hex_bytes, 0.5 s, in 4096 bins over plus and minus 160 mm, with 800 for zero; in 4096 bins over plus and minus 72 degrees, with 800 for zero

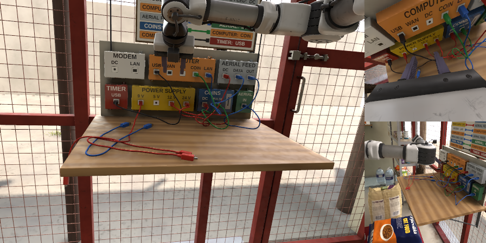R -26 32 764, -1 69 72, 100 1 0, 44. Base. Camera 231, 2 26 97, 100 -7 0

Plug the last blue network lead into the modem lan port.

35446A7B07657DE89799F800800800
